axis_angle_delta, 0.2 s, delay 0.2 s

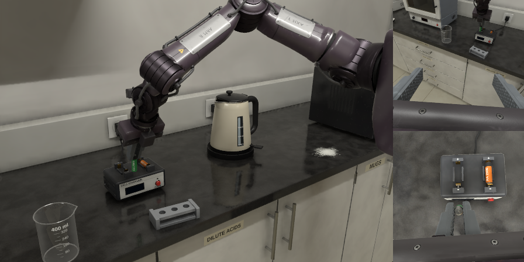R 532 -545 157, 3 -49 -87, -100 -6 0, 13. L 393 80 353, 41 -81 -41, -90 -43 -5, 110. Camera 888 267 538, -53 -77 -34, -82 57 0

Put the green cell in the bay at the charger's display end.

right position: 0.3 -1.5 0.0; rotation: -0.25 -0.08 -0.97 3.2; gripper: 1.0
left position: 0.0 0.0 0.0; rotation: -0.46 -0.85 -0.25 0.1
